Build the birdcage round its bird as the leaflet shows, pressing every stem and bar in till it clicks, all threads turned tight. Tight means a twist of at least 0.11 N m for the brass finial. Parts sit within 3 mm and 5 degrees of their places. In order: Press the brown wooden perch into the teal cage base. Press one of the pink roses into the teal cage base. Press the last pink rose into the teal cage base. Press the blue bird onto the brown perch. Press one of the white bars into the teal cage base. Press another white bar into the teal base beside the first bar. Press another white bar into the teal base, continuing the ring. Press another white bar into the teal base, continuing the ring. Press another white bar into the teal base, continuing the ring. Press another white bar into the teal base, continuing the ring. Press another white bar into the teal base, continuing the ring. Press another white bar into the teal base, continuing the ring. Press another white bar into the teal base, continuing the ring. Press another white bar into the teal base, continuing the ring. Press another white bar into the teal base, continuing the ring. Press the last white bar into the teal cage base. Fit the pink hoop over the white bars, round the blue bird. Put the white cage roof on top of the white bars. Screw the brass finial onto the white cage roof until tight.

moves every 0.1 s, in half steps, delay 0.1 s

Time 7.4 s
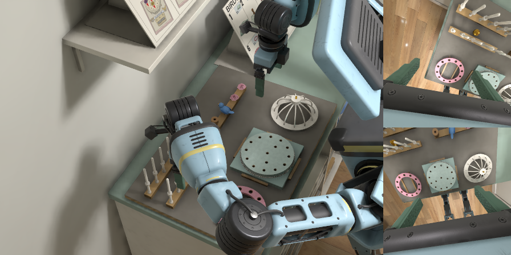C550 R533767516500600500549500587110e586727570 L478786459501600500533500595110e509743390

L500500500
hold
hold
R485514507500498500460 L485510507500500500460
R469530514500494500460 L471522514500500500460
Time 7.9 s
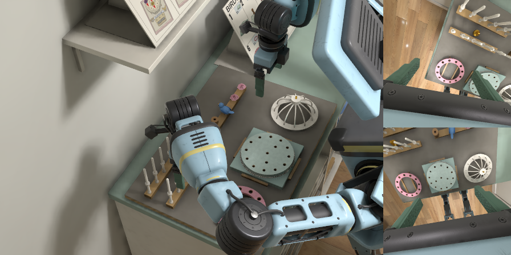C550 R533767517500600500549500587110e586727570 L478786459500600500533500594110e510743390

R452552522500478500460 L452540522499500498460
R445568524500458500500 L444552527500500500460
R440580528500442500500 L445554524500500500460
R440584528501432502460 L454548519500500500463e488516533
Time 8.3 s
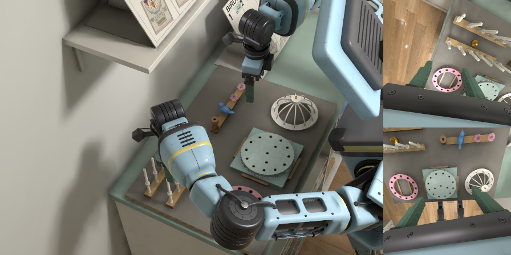C550 R523779521500600500529500596091e581735571 L467795463500600500533500594054e506746396

R439584526501424502464e473556494 L470536512e492510521
R441584525500422500500e474554490 L485524507e497508509
R440584528500424500500e474556485 L494514502
R440584528501428502500e475556483
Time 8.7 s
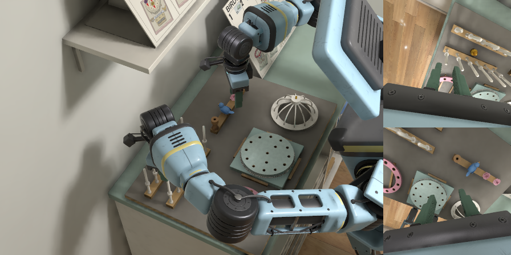C550 R510797527501600500474501596048e575748569 L462802466501600500533500595024e504749402

R440582528501436502500e476552476
R444578527501450502500
R456570521501472502500
R469552514501490502500
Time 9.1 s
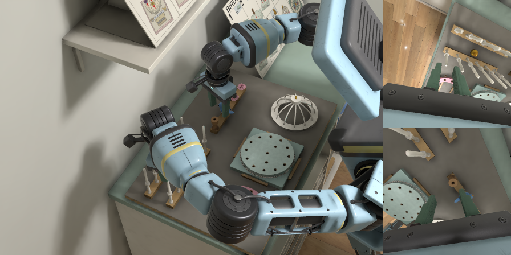C550 R498815533501600500437500577048e569760564 L462803466500600500533500595024e504750402

R484544507
R494538502
R498524501
hold
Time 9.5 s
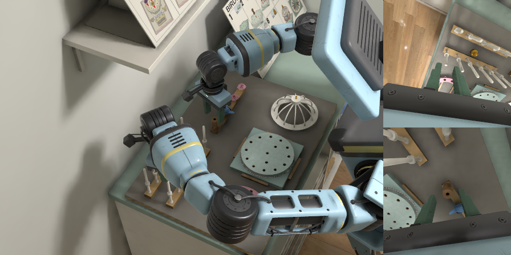C550 R495824535500600500435500576048e567766561 L462802466500600500533500595024e504750402

hold
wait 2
R501512502
R503528503
R503542503
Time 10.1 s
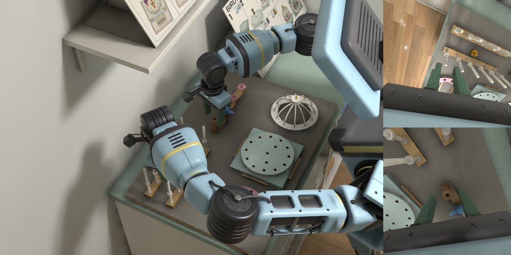C550 R495825535500600500435500576048e567767561 L462802466500600500533500595024e504750402

R501546502
R500538500e499514498
R499524498
R500510500
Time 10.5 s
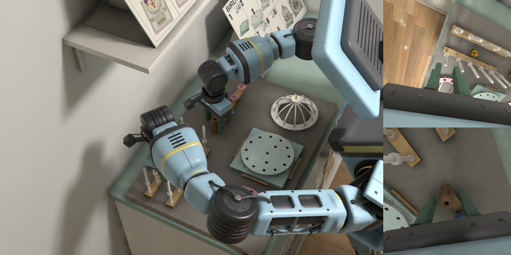C550 R495834535500600500435500576048e567772562 L462802466500600500533500595024e504750402

hold
hold
R500500500500500500460
R500500500500500500460
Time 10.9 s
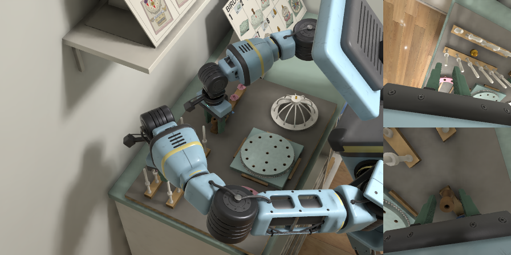C550 R495835535500600500435500576048e567772562 L462802466500600500533500595024e504750402

R500500500500500500460
hold
hold
hold
R500496500
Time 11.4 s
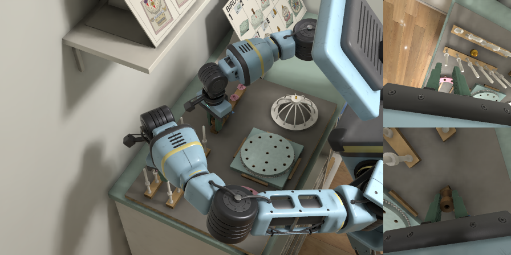C550 R495835535500600500435500576022e567772562 L462802466500600500533500595024e504750402

R500480500
R503462497
R520454485
R540456468
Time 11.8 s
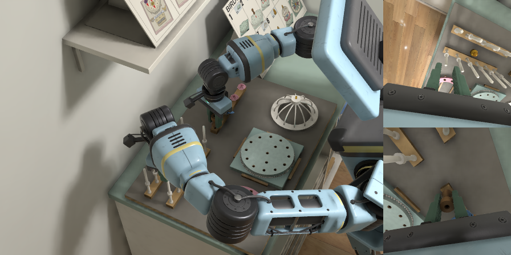C550 R496830535500600500435500576022e567770562 L462802466500600500533500595024e504750402

R562466452e517470532
R577478439e519476532
R586490434e518482528
R589496431e513486519
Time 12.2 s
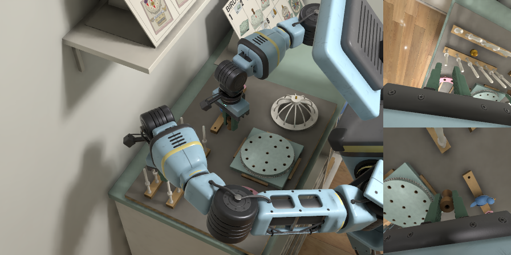C550 R510824524499600500435499576022e571764569 L462802466500600500533500595024e504749402

R589500431e508488510
R586500434
R573502445
R557506456
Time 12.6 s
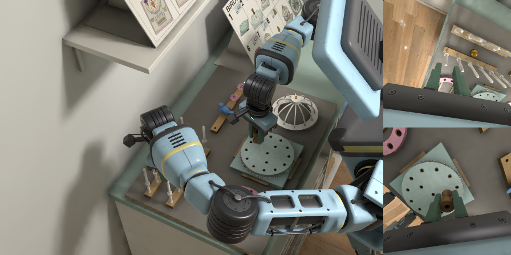C550 R528823510499600500435499576022e573761572 L462802466500600500533500595024e504749402

R534514474
R513518489
R503514497
hold
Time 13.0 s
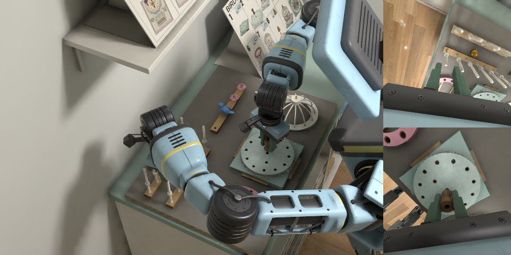C550 R534826505500600500435500576022e572762571 L462802466500600500533500595024e504749402

hold
hold
R498508501
R498516501
R500518500
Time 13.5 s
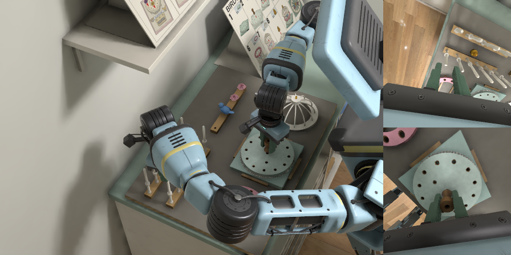C550 R534828505500600500435500576022e572763571 L462802466500600500533500595024e504749402

R500516500
R500516500
R500516500
R500516500e500500500
